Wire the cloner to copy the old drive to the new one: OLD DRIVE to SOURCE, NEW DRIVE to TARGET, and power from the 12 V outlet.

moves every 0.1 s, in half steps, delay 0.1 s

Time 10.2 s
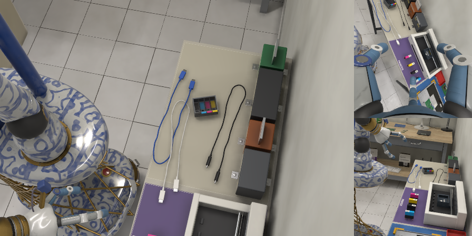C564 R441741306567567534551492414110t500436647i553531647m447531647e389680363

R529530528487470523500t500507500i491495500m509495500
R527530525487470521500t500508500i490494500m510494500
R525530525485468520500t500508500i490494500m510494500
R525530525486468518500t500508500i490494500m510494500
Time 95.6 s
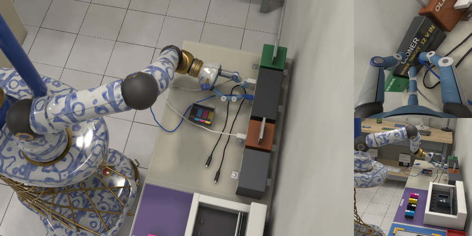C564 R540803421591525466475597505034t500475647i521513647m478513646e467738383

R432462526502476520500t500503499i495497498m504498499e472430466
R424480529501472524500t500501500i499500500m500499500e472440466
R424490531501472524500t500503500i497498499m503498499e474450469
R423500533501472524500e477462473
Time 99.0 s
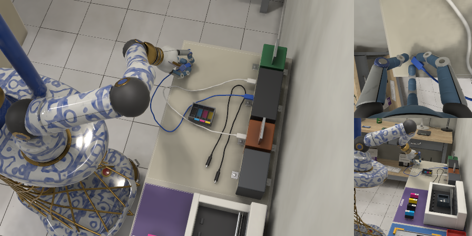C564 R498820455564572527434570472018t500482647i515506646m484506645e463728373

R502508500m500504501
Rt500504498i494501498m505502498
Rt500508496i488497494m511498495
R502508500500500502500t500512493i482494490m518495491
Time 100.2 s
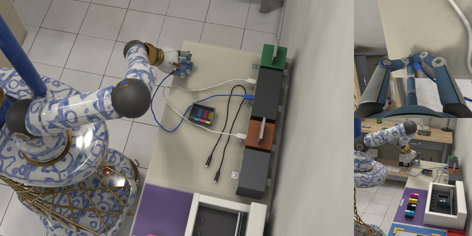C564 R498821455564572527433569473006t500493642i513501645m486501644e464729373

R500486500t500504498
R502464500500502500500
R508442503500504500500m519497491
R519422508500514500500i481497490e475454503
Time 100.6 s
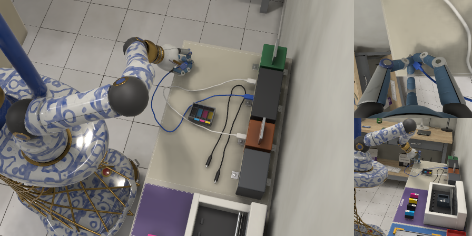C564 R498816455564572526433569473006t500494642i513501645m486501644e462726373

R535412512500522500500m519497490e476458515
R552416516500530500500t500502499i480497490e482468528
R570426519500534498500e491484539
R585444516498534498500e502506547
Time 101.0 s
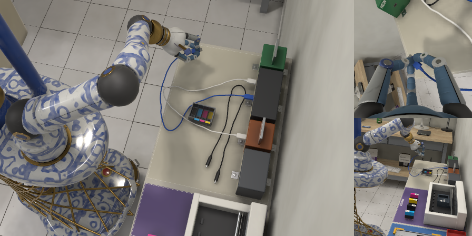C564 R506799458567572515429569485006t500494642i513502645m486502644e458718376

R595462512498534498500i480496489e510522550
R602478504500534498500m520497490e516536552
R603492499500534498500e518544555
R602504492500534498500e519554555
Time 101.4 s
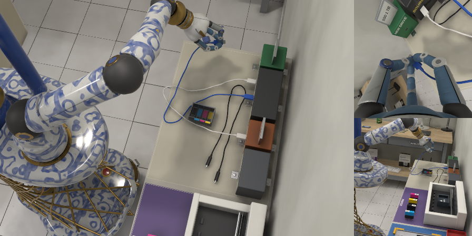C564 R526792459569573498427569502006t500494642i513502645m486502644e459721386

R592512489498530498500i480497489e516556554
R574514489499520496500e511548540
R556514491499510496500t500501500m520497489
R535512492i479497489
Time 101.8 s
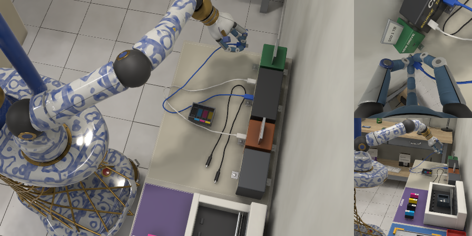C564 R544794457567573486429569515006t500494642i513502645m487502644e463732396

R519508494
R508502499
hold
hold
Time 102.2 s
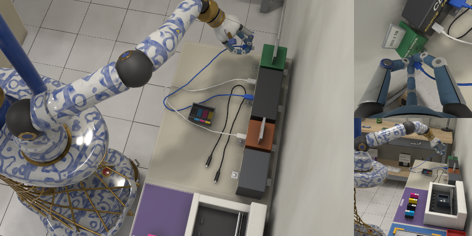C564 R547795456568572485430569516006t500494642i513502645m487502644e463735398

Rm521497489
hold
hold
R506500497
R517498494
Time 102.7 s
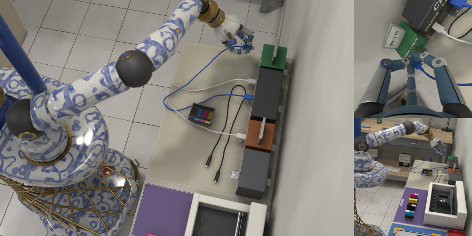C564 R548795456568572485430570515006t500494642i513502645m487502644e463735398

R529498491
R538500488
R542504487m521498489
R540508489
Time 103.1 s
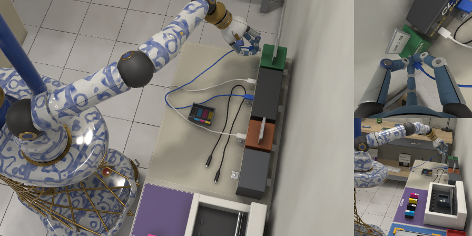C564 R554795454568572485430569515006t500494642i513502645m487502644e464738399

R525512493i479498489
R512512497t500501500
R504510499t500500501
R502508500
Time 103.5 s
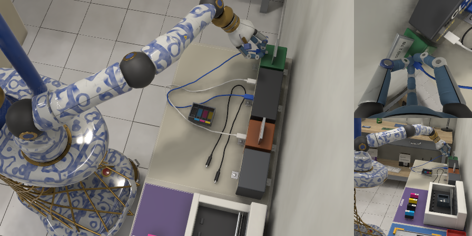C564 R559798452568572485430569516005t500495642i513502645m487502644e464742401

R500506500
R498506500t500500499i485495492m516498492
R500506498t500500499i494499498m506499498
R500504500500502498500t500499500i500501500m499500500
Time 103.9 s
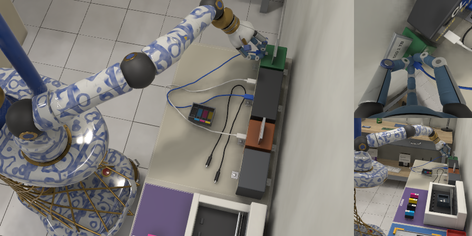C564 R559799453568572485430570516006t500494643i513501645m487502644e465742401

R500506500500502496500t500499500i501502500m499501500
R500508500500500496500t500498501i501502500m498502500
R498510500499500496500t500497500i501503500m498503500
R496510501t500492501i504506500m496506501
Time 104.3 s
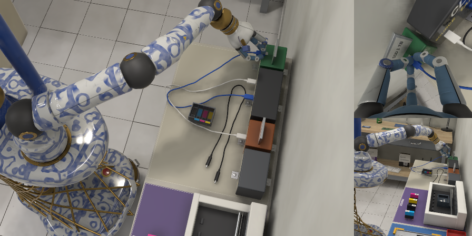C564 R559800452570570484432571516009t500493643i515501645m485501644e465742401

R494510501500500498500t500488503i505508502m494508503
R494510501500498498500t500487504i507509503m492510504
R496508500t500488504i506510504m493510504
Rt500494502i505511503m499505501
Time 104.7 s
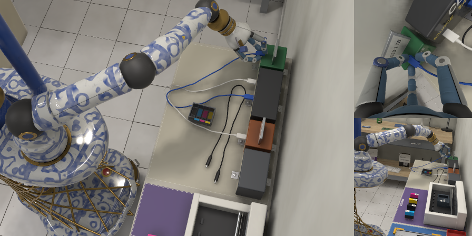C564 R557801453571568484433573515024t500480646i517505645m479509646e465741400

Rt500501500i498504500m505500499
R500498500t500508497i490496496m511494496
Ri491494496m509495496
Ri493495497
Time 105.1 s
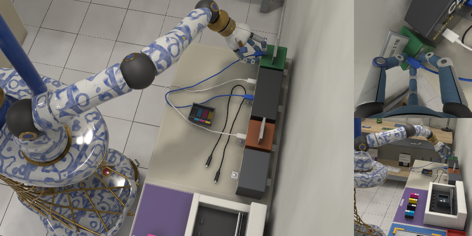C564 R558801453571568484433573515022t500481645i516510645m484509645e465741400

Rt500504499i495496498m504498498
Rt500505499i494496498m505497498
Rt500505498i493496497m506496497
Rt500507498i492496497m508495497
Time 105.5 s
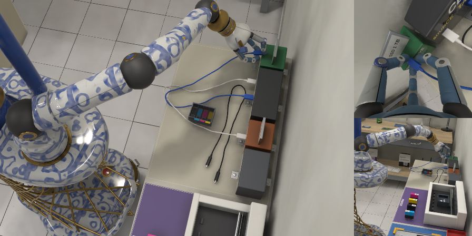C564 R558801453571568484433573515017t500483645i513508645m486508644e465741400

hold
R500500500498502498500i493497497m507496497e500506500
R498504502496502485500t500508496i491495495m509495495e500504500
R496506503493500471500m510495495
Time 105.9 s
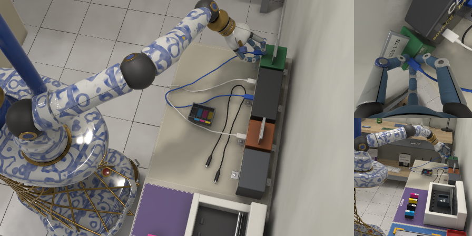C564 R558801453572567483434574515016t500483646i513508645m486507645e465742400

R496506503492498463500t500510495i489494494m512494494
R496508503493498461500
R496508501492500463500
R496506501492500465500
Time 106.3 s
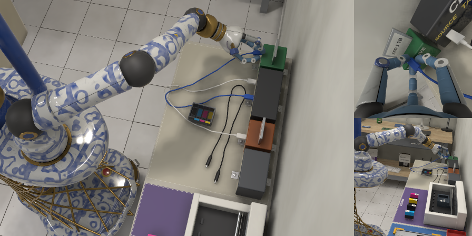C564 R557802453587546481456589511015t500484645i512507644m487507644e464741402

R496502501495500477500
R498500500
hold
Ri489496495m511494494
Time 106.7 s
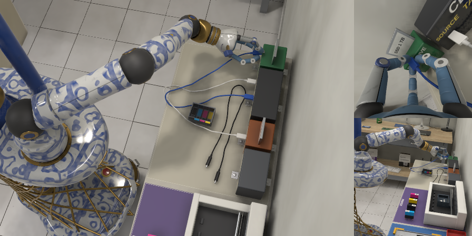C564 R557802453592533479468594508013t500485644i512507644m487507644e464743405

hold
hold
R500500500
R494500501
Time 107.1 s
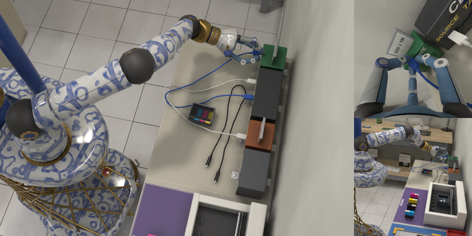C564 R557802453592533479468594508013t500485644i511507644m487506644e464743405

R486500502
R475506507501502504500t500509496i490495495m510495495e500500498
R467518508503504508500t500506498i498497500m502498500
R471530507504508517500i499497500
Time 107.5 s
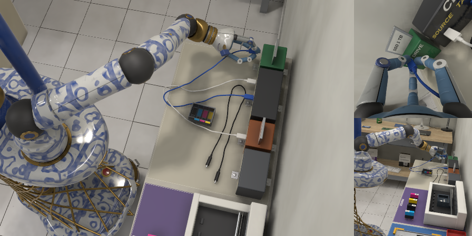C564 R553803454591535479466594509007t500486644i507507643m491505642e463743405

R479538506505510523500
R492542503505510523500t500507497i497495498m504496498
R502538500506508519500
R506528499504506513500m504495498
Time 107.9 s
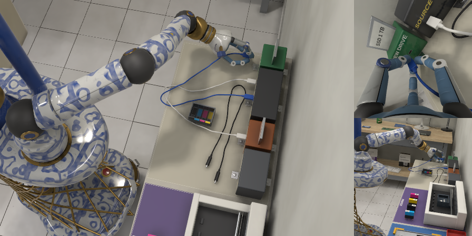C564 R549812455584548475454588515007t500487645i508507644m491506644e464745406

R504514500t499507497i496496498
hold
R500500500
hold
hold
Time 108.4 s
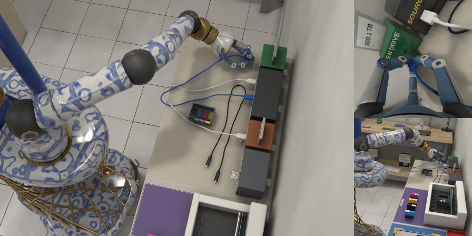C564 R550815455581552474451585517007t500487645i508506644m491506644e464748407

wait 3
Rt499508496i497495498m503494498
hold
hold
R502498498494498499500
R502496498486498498500
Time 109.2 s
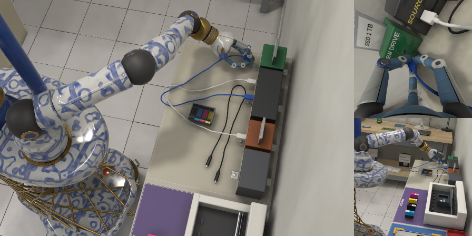C564 R550815455581552474451585517007t500487645i508505644m490505644e464748407

R502494498476498497500
R504494497468496496500
R507494495464496496500
R509496495462496495500e491530527
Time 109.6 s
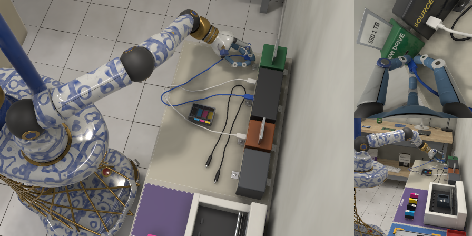C564 R551814454583546468452588502007t500487645i508505644m490505644e462750411

R506496497464496496500t499509496i498497498
R506498497468496494500t499509495i497497497m504494496
R506498497476496495500i498497498m503494497
R504500499484498498500t499509495
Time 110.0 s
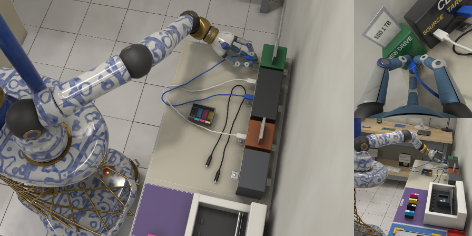C564 R553813453585535460455587479007t500487645i508505644m490505644e460755417

R502500496492500499500t499509496
hold
R498498500
hold
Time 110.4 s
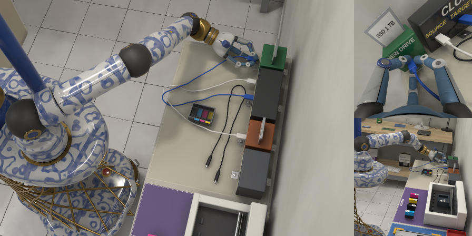C564 R553813453586531458456585472007t500487645i508505644m490505644e460757419

hold
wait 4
R500500500498500500500t499510495i497497498m504492497
R502502498496500500500t499510494i496497498m505492496
R502502498496500500500t499510494
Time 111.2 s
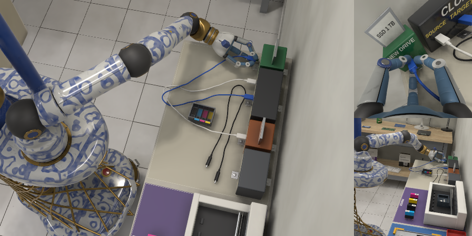C564 R553813453586531458456585472007t500487645i508505644m490505644e460757419

R502502498496500500500t499510494
R502500498496500500500
R504500499
R504502499
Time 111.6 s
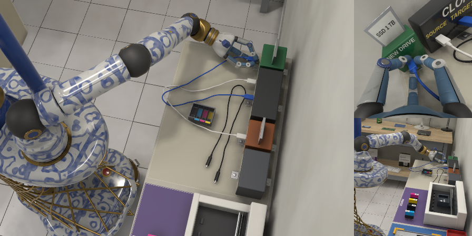C564 R554813452586529457456584469006t500488645i508506644m490505644e459759420

R504504499
R506502499
R506502499
R504502499
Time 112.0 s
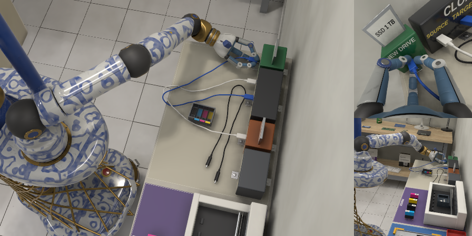C564 R555814452586529457456584469006t500488644i508506644m490505644e459760420

R506502499t499510495m506491496
R508502499t499512494i494495496m508489494
R510504497t499513493i492494495m509488493
Rt499513493i491493494m510487492
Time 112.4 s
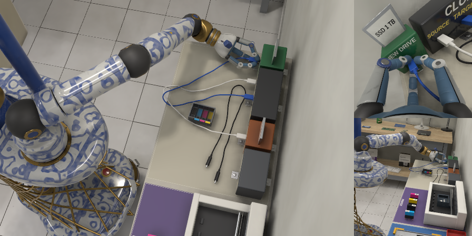C564 R555814452586529457456584469006t500488644i508506644m490506644e459761420

Rt499512494
Rt499512494i492494495
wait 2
R504504499494500501500t499514492i489492493m513485490
R502504498490500503500t499515492i489492492m513485489
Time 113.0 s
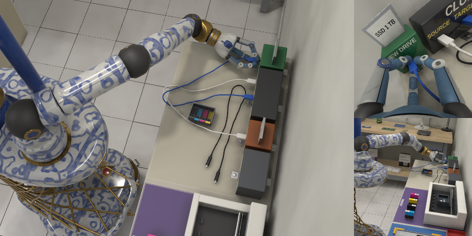C564 R556814452586529457456585469005t500489644i507506644m490506644e459761420

Rt499515491m514485489
R504502497t499515492
R506502497t499515492
R509500495t499514492
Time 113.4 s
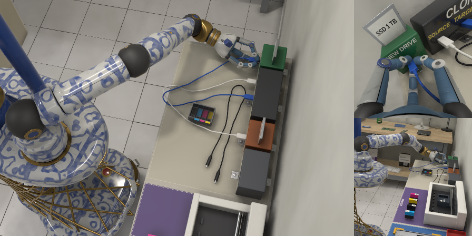C564 R555814452586527456456583465005t500489644i507505643m490506644e458762421

R506502497t499515492i490492493
R506504497t499515491
R506506497t499515492
R508508497t499515492
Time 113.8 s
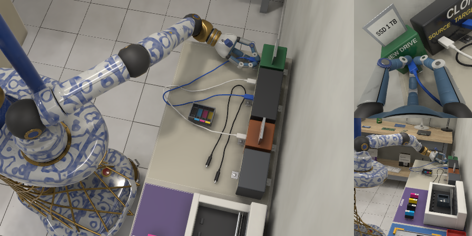C564 R556814452586528456456583465005t500489644i507505643m490506644e458762421

R508506497t499514492i490493494
R506504497t499515492
R506504497500500502500t499515492
Rt498515492
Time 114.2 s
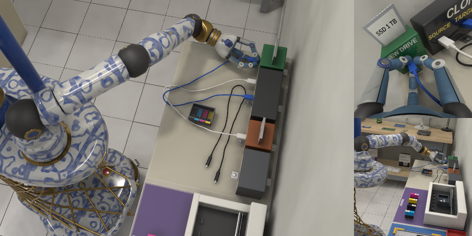C564 R556814452586527456456583465005t500489644i507506644m490506644e458762421

Rt498514492m514484488
Rt498514492i491493494
Rt498515492
Rt498515492
Rt498515492m515484488
Rt498515492
Rt498519488i487491491m519482484
R506502497t498526482i478486482m527478475
Rt498527481i477485481m528478473
Rt498526481
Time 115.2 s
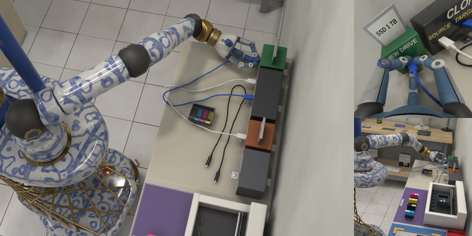C564 R556814452586528456455582465004t500489643i506505643m491505644e458762421

Rt498526481m528478472
Rt498525482
R508504497t498525483m528477472
R510502497t498524483
R511502495t498524483
R513504496t498524483i479485481
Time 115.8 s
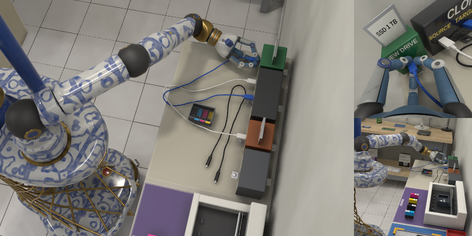C564 R556814452585528456455582465003t500490643i506506643m491506643e458762421

Rt498524483
Rt498524484i479485482
R513504496t498524484
Rt498524483
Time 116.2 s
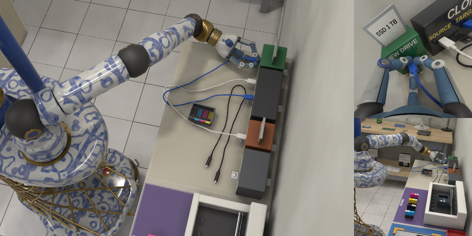C564 R556814452585528456455582465003t500490643i506506643m491506643e458762421

Rt498524483
Rt500523485i473482474m529482474
hold
Rt500524484i472482472m530481472
R513504496t500525483i471481471m531480471
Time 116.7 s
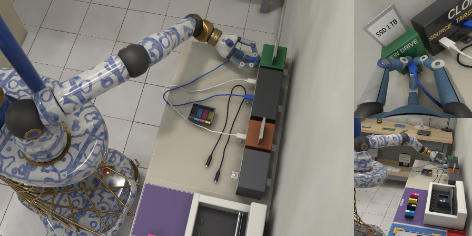C564 R556814452586528456455582465003t500490643i506506643m491507643e458762421

hold
R515504494
R517504494
R517504492
R517506492
R519508492
hold
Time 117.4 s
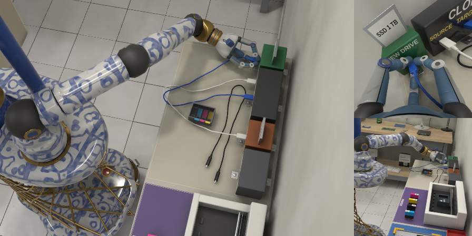C564 R557813452586528456455582465003t500491642i505506643m492508643e458762421

hold
R519506492
hold
R519504492
hold
R519506492
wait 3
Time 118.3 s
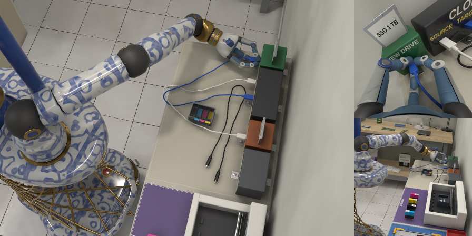C564 R557813452586528456455582465003t500492642i505507643m492508643e458763422

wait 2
Rt500525482i469479467m532477467
R521504491i469478466m533477466
R521502491t500526481
R521500491
R523502491
R521506491
R521510491
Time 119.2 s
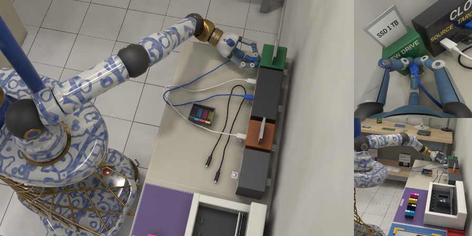C564 R557813452585528456455582465003t500493641i505507643m493510643e458763422

R521512491
R521510491
R521506491
R521504491
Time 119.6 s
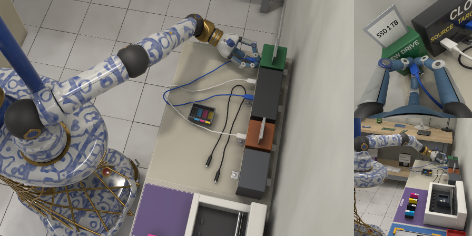C564 R557813452586528456456583465003t500494640i505507643m493510643e458763422

R521502491
R521504491t500523483i468478465
R521506491
hold
hold
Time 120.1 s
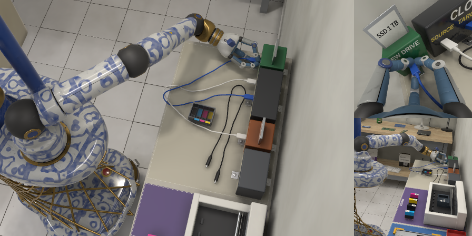C564 R558813452586528456455582465003t500494640i505508643m494511643e458763422

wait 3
R515506494
R507506495
R500504498
R496504500t500518488i474482476m526480476
Rt500507496i490493493m510493493
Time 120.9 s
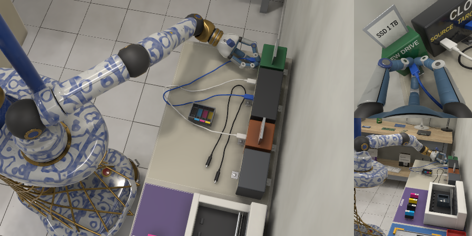C564 R557813452586528456455582465002t500494640i505507643m494510643e458762421

R498504500t500501499i500501500m501501500
R496502500t500500499i500501500m500501500
R494502501500500500500t500500499i501501500m500501500e503500492
R492500501506500497500t500499499i501501499m500501499
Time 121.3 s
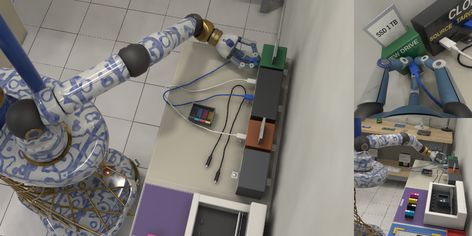C564 R557814452585528456455582465007t500491641i507508644m491512645e458762422

R494502503513498494500t500495500i506503500m496502499
R493500505522496489500t500489503i510504501m491501500
R494500503530496486500t500487505i511503503m489500502
R492500503536496484500t500491504
